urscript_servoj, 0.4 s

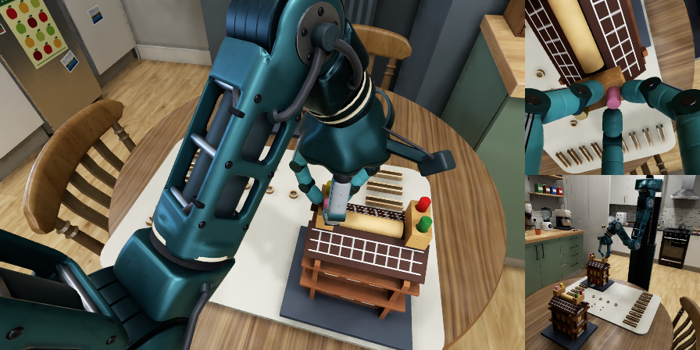R joints 32 7 130 -15 -100 -163, 353 -205 266, -1 2 -100, -55 84 2, 19, tips 0 -18 152, 15 9 152, -15 9 152. Torso joints 782. Base. Camera 100 -176 588, 66 15 -74, 17 -98 -5
servoj([0.5607, 0.1220, 2.2646, -0.2698, -1.7515, -2.8495])
rq_move(222)
set_thumb([0.000, -0.018, 0.152])
set_index([0.015, 0.009, 0.152])
set_middle([-0.015, 0.009, 0.152])
set_torso([0.782])
set_base([0.000, 0.000, 0.0000])

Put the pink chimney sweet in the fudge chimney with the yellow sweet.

servoj([0.5643, 0.1975, 2.3151, -0.2758, -1.8716, -2.8867])
rq_move(153)
set_thumb([0.000, -0.038, 0.152])
set_index([0.033, 0.019, 0.152])
set_middle([-0.033, 0.019, 0.152])
set_base([0.000, 0.000, -0.0003])
